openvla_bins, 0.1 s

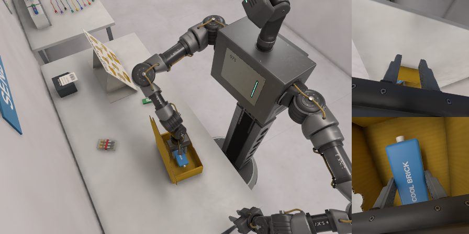R 18 196 1356, 7 67 74, -93 32 -20, 55. L 256 424 1093, -34 17 92, -82 42 -39, 35. Base. Camera 1289, 0 -54 -84

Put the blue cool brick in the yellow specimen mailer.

128 131 133 128 127 128 105 128 128 128 128 128 128 81 128 128 128
